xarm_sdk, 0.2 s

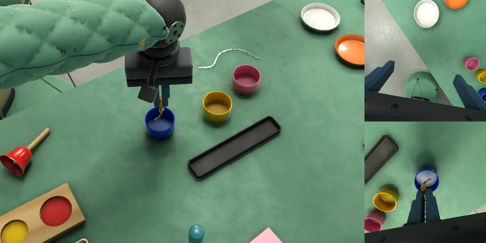R 635 -244 101, 0 0 -100, -95 -31 0, 4. L 810 131 255, 0 0 -100, 0 -100 0, 110. Camera 776 -686 750, -12 53 -84, 97 24 1
right.set_servo_cartesian([635.1, -244.2, 101.5, -179.9, 0.2, -71.9])
right.set_gripper_position(32)
left.set_servo_cartesian([810.0, 130.6, 254.6, -179.8, 0.1, 0.0])
left.set_gripper_position(850)

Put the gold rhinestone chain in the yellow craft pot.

right.set_servo_cartesian([662.7, -222.9, 119.3, -180.1, 0.0, -71.9])
right.set_gripper_position(0)
left.set_servo_cartesian([809.7, 131.1, 254.9, -179.9, 0.1, 0.0])
